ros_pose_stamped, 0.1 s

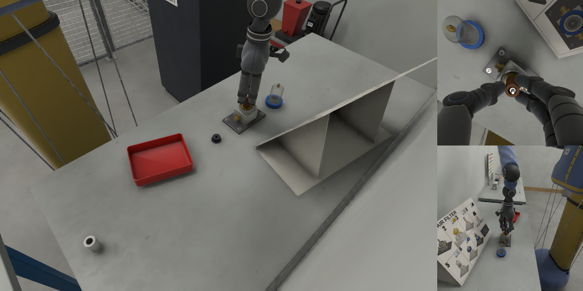R 660 200 99, 0 0 -100, 28 -96 0, 14, tips 0 -19 177, 15 17 179, -15 19 179. Camera 854 -369 590, -28 56 -78, 87 49 4
pose: {position: {x: 0.6602, y: 0.2002, z: 0.0993}, orientation: {x: -0.990, y: -0.140, z: 0.002, w: 0.001}}
gripper: {position: 0.0144}
thumb: {thumb_x: 0.0000, thumb_y: -0.0188, thumb_z: 0.1773}
index: {index_x: 0.0152, index_y: 0.0173, index_z: 0.1791}
middle: {middle_x: -0.0152, middle_y: 0.0187, middle_z: 0.1786}

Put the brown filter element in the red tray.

pose: {position: {x: 0.6602, y: 0.2003, z: 0.0989}, orientation: {x: -0.990, y: -0.140, z: 0.002, w: 0.001}}
gripper: {position: 0.0000}
thumb: {thumb_x: 0.0000, thumb_y: -0.0108, thumb_z: 0.1734}
index: {index_x: 0.0152, index_y: 0.0083, index_z: 0.1751}
middle: {middle_x: -0.0152, middle_y: 0.0117, middle_z: 0.1755}
